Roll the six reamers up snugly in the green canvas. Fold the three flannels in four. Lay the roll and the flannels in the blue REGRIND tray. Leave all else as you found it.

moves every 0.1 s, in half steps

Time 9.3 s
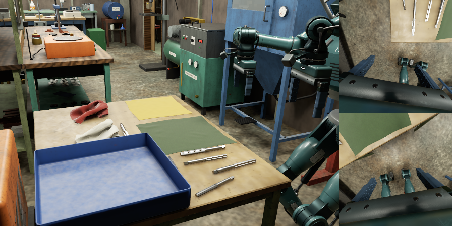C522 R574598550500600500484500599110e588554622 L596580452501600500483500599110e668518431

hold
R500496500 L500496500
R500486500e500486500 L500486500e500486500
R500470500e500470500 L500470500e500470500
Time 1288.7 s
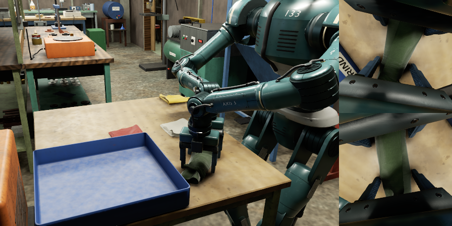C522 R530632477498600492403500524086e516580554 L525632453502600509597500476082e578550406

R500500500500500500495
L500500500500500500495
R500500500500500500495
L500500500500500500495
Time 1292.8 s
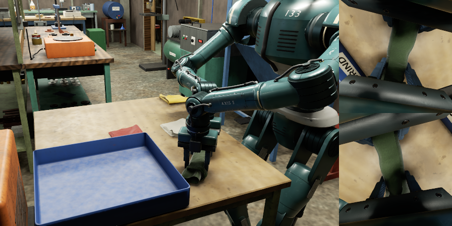C522 R528632477498600492403500525050e516579555 L524632454502600508597500475050e577550407

hold
hold
hold
hold
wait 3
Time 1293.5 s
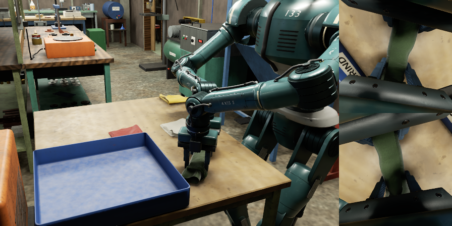C522 R528632477498600492403500525050e516579555 L524632454502600508597500475050e577550407

hold
hold
hold
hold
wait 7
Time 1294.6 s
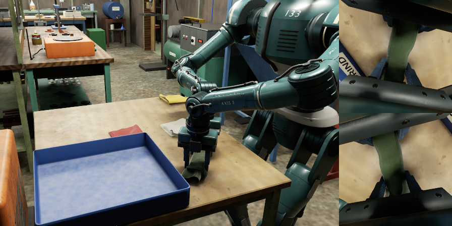C522 R528632477498600492403500525050e516579555 L524632454502600508597500475050e577550407

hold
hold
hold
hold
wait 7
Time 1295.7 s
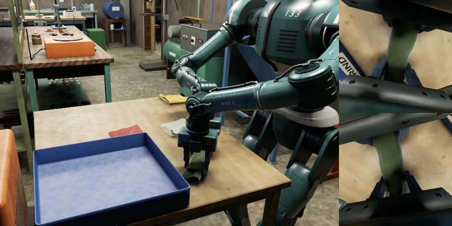C522 R528632477498600492403500525050e516579555 L524632454502600508597500475050e577550407

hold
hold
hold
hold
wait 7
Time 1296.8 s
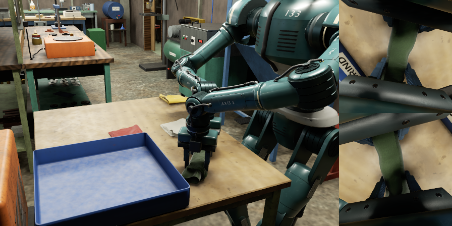C522 R528632477498600492403500525050e516579555 L524632454502600508597500475050e577550407

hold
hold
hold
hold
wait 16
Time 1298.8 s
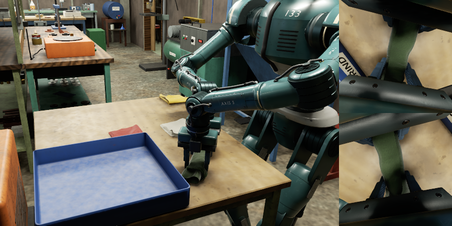C522 R528632477498600492403500525050e516579555 L524632454502600508597500475050e577550407

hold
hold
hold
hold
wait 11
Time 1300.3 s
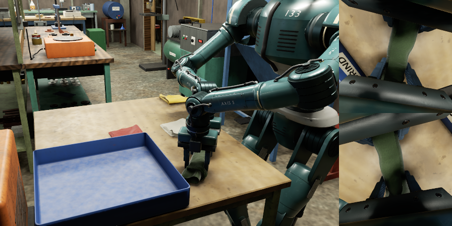C522 R528632477498600492403500525050e516579555 L524632454502600508597500475050e577550407

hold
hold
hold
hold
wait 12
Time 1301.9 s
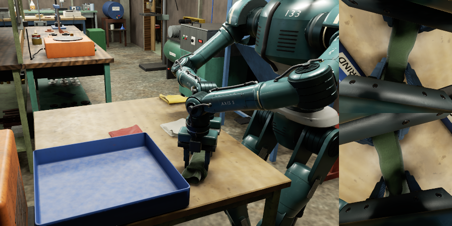C522 R528632477498600492403500525050e516579555 L524632454502600508597500475050e577550407

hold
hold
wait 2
R502498499 L498498501
R500494500 L498494501
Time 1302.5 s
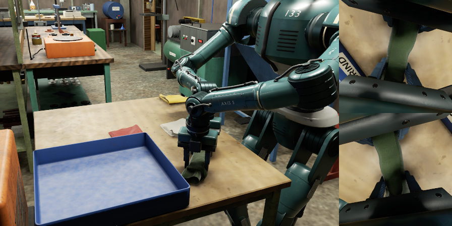C522 R528632477498600492403500525050e516579555 L524632454502600508597500475050e577550407

R500488500 L498490501
R500484500 L499486498
R502482499498498501500 L499482498
R502482499 L500482500
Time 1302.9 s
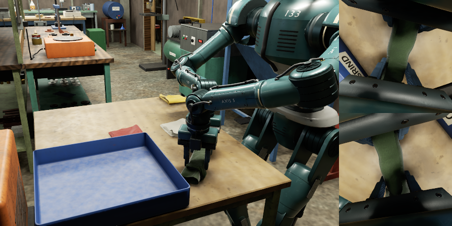C522 R528630477498600491403500525050e515579555 L524630454502600508597500475050e577549406

R500482500 L500484500
R500482500e489488496 L500484500
R500484500500500500505 L502484499500500500505
R500488500502500499505 L502488499
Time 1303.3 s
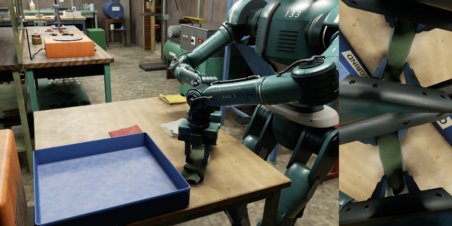C522 R528626477498600491403500525042e514577555 L524627454501600508597501475040e577548405

R498490501502500499505 L502490499500500500495
R500494500500500500505 L500494500
R500496500500500500505 L500496500500500500495
R500498500500500500505
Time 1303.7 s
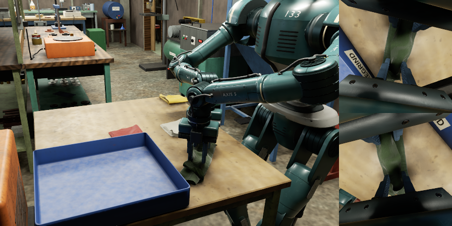C522 R528624477498600491403500525032e513576554 L524625454501600508597501475030e578547405

R500500500500500500505 L500500500500500500495
R500500500500500500505 L500500500
R500500500500500500505 L500500500500500500495
R500500500500500500505
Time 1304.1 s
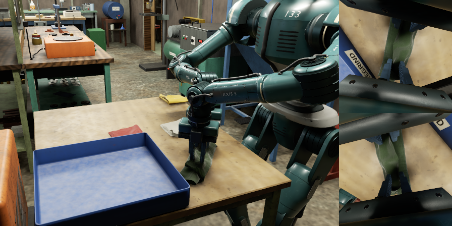C522 R528624477498600491403500525022e513576554 L524625454501600508597501475020e578547405

R500500500500500500505 L500500500500500500495
R500500500500500500505
R500500500500500500505 L500500500500500500495
R500500500500500500505
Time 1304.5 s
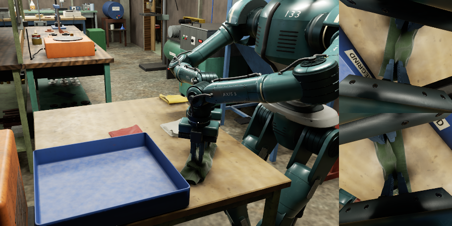C522 R528624477498600491403500525012e513576554 L524625454501600508597501475011e578547405

R500500500500500500505 L500500500500500500497
R500500500500500500505
R500500500500500500505 L500500500500500500497
R500500500500500500504
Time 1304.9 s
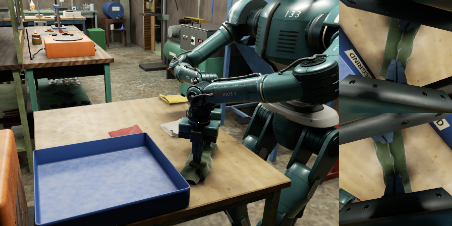C522 R528624477498600491403500525002e513576554 L524625454501600508597501475002e578547405

R500500500500500500504
hold
hold
L500500500500500500504
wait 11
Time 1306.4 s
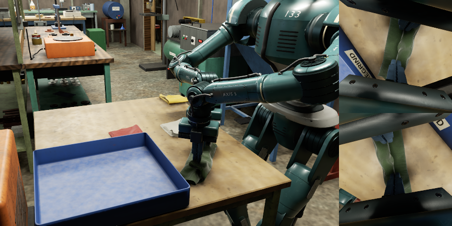C522 R528624477498600491403500525002e513576554 L524625454501600508597501475002e578547405

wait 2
R500498500 L502498499
R502496499501500502500 L502496499501500502500
R508490498501500506500 L506490499503500505500
R513486498502500508500 L510486497502500508500
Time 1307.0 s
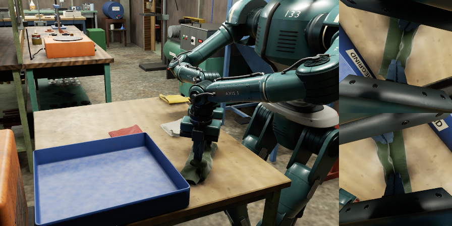C522 R529623477495600492403497525002e513576554 L525623454499600509597504475002e579546404

R514482497503500510500 L513482496502500508500
R515480495504500512500 L515480495503500510500
R517482494504500513500 L517482494504500512500
R520484495504500513500 L518486495504500513500
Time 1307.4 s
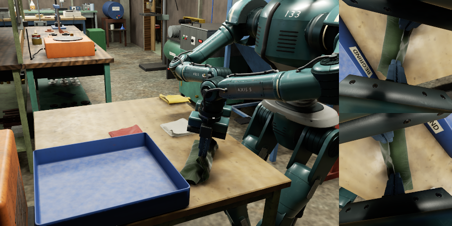C522 R532619476488599494404490524002e514575549 L528620453492599511596510476002e585545399

R522486495504500513500e502490468 L520488495505500515500
R521488494504500516500e498484465 L520488495504500516500
R521490494504500516500e499482462 L521490494504500516500
R522494495504500516500e504484462 L521494494504500513500
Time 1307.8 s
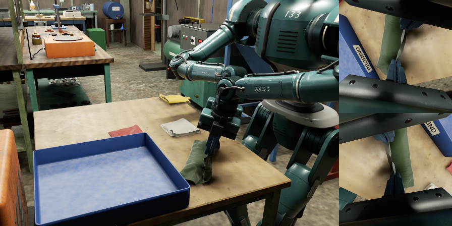C522 R537617475475597497406477524002e514572542 L532617451479597514594524476002e593544394

R522498495505500515500e505484462 L521500494505500515500
R521502494505500515500e509486460 L521504494504500516500
R521504494504500516500e511488463 L523506493503500514500
R520504495503500514500e510488466 L520504495504500512500
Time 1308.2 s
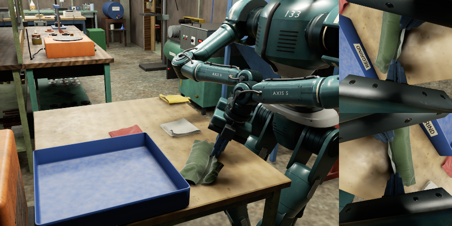C522 R542617474464593500409465523002e516569533 L537618450469594516591534477002e602545390

R512504496502500508500e504486476 L513502498504500509500
R506504499502500504500e499486485 L506502499503500505500
hold
hold
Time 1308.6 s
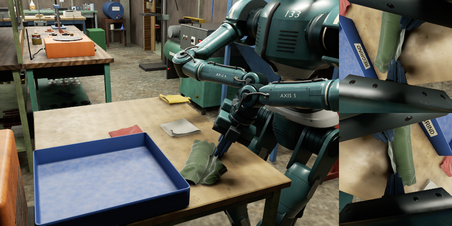C522 R543618473462592501410462523002e516567530 L538618450466592518590538478002e606546389

L500500500
hold
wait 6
R502500499 L504502498
R505502497501500502500e501488488 L507504496499500503500
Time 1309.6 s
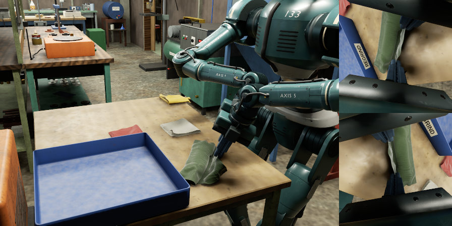C522 R543618473462592501410463523002e516567530 L539618450466592518590537478002e607546389

R510506497500500504500e502482481 L510506497500500504500
R512508496501500506500e503484479 L512506496500500504500
R512506496e504488480 L512508496502500504500
R508504498501500502500e502488486 L510506497
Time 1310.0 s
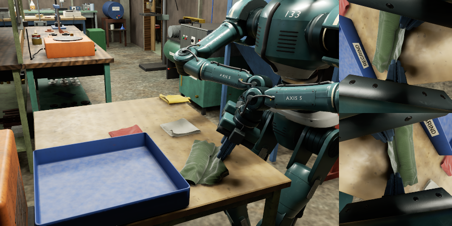C522 R546619473459591501411460523002e517564525 L541620449463591518589540478002e610547388

hold
hold
R500500500
hold
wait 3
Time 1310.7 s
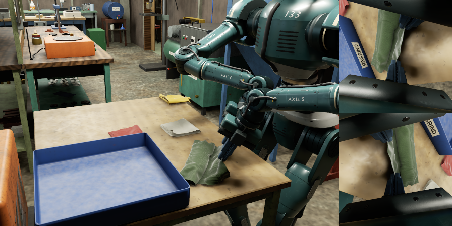C522 R546619472459591501411459522002e517563525 L542620449463591518589540478002e611547388

R500500500500500500520 L500500500498500501520
Re497486495
R500498500e496478491 L500498500
R500496500e494476492 L497496499
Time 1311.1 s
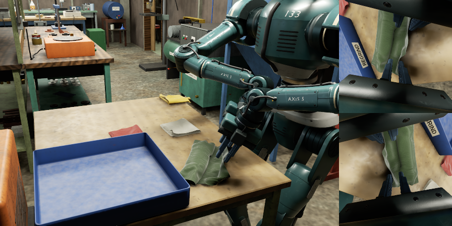C522 R546619472459591501411459522019e516560524 L542620449463591518589541478017e611547388

R498492501500500496500e492486502 L496492500500500496500
R496488500498500492500 L494488501498500492500
R494484501497500486500 L492484502496500488500
R492482502496500484500 L492482502496500484500
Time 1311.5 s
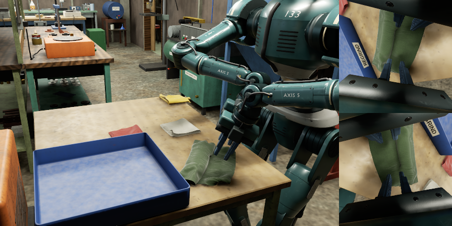C522 R545617473464593500409465523022e514558526 L540617449468593517591536477022e607545388

R495484503496500487500 L495484503497500486500
R495490503497500490500 L496486502497500490500
hold
R499498498 L498498501499500498500
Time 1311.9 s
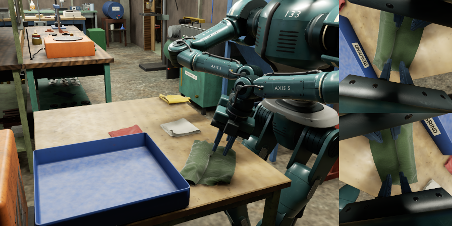C522 R544614473471596499407472523022e511557530 L539615450475596515593528477022e603543389

hold
L500500500
R500500500500500500540 L500500500500500500540
R498500501499500498540 L498500501499500498540
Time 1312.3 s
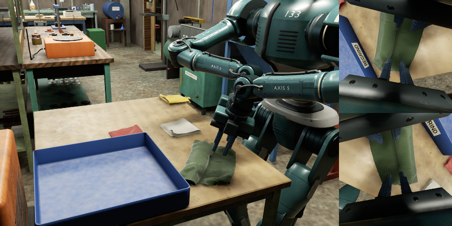C522 R544614473471596499407472523022e511557530 L539615450475596515593528477022e603543390

R493502504497500495540 L494502501500500496540
R483506506496500488540 L482506505497500490540
R472508507495500482540 L472508507495500482540
R464510509494500479540 L467508510494500479540
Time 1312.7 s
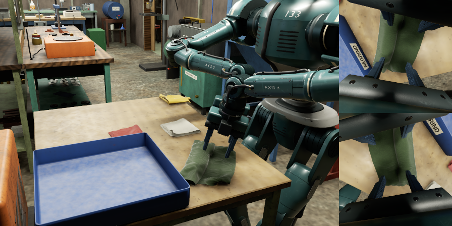C522 R541615474479598496405480524059e509558536 L536616450482598513595520476062e596543392

R462510510495500476537 L465508511493500477534
R465508511495500478500 L467508510493500477500
R469506509495500480500 L470506508495500480500e445494537
R480506505496500487500 L479504506498500487500
